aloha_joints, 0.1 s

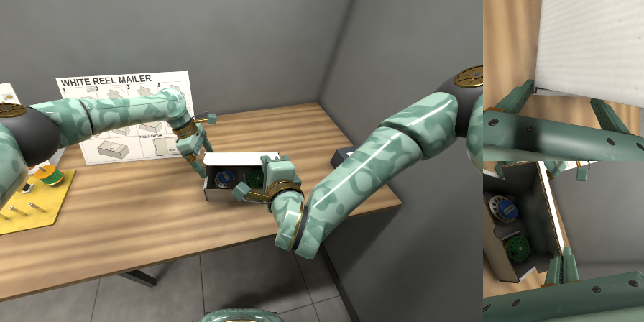R joints 103 17 -129 134 47 -123 82, 459 -59 197, 93 15 -34, 35 0 94, 2. L joints 91 23 -108 61 142 -78 -43, 555 113 78, -18 -36 -91, -98 11 15, 97. Torso joints 314. Base. Head 0 50. Camera 151 0 566, 64 0 -76, 0 -100 0
[1.589, 0.395, -1.876, 1.071, 2.479, -1.364, -0.759, 0.88, 1.794, 0.298, -2.250, 2.345, 0.812, -2.140, 1.423, 0.02, 0.314, 0.000, 0.000, 0.000, 0.001, 0.871]

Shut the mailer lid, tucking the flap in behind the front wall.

[1.585, 0.400, -1.882, 1.087, 2.450, -1.335, -0.763, 0.88, 1.548, 0.308, -2.263, 2.232, 0.564, -2.425, 1.462, 0.00, 0.313, 0.000, 0.000, 0.000, 0.004, 0.870]
